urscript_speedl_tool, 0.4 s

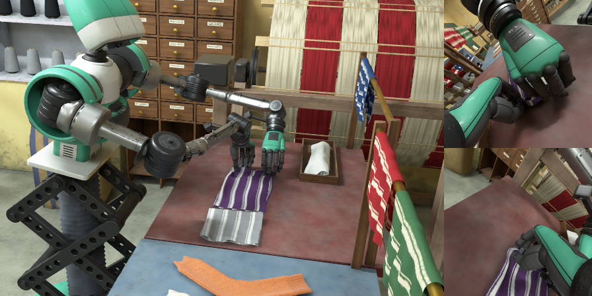R 73 698 1493, 0 100 -3, 19 3 98, 0, tips 16 43 122, 21 57 125, 4 57 125, -13 53 122, -28 55 109. L 173 698 1477, -3 99 -14, 18 15 97, 2, tips 16 -42 122, 21 -58 125, 4 -59 124, -13 -55 122, -27 -56 110. Base. Camera 1513, 1 39 92, 100 -3 0

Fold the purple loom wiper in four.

speedl(in_tool([0.000, -0.011, -0.025, -0.01, 0.00, 0.00]), a=5) # right
rq_move(255) # right
set_thumb([0.000, 0.000, 0.000]) # right
set_index([0.000, 0.000, 0.000]) # right
set_middle([0.000, 0.000, 0.000]) # right
set_ring([0.000, 0.000, 0.000]) # right
set_little([0.000, 0.000, 0.000]) # right
speedl(in_tool([0.000, -0.016, -0.024, -0.01, 0.00, 0.00]), a=5) # left
rq_move(255) # left
set_thumb([0.000, 0.000, 0.000]) # left
set_index([0.000, 0.000, 0.000]) # left
set_middle([0.000, 0.000, 0.000]) # left
set_ring([0.000, 0.000, 0.000]) # left
set_little([0.000, 0.000, 0.000]) # left
set_base([0.000, 0.000, 0.000])
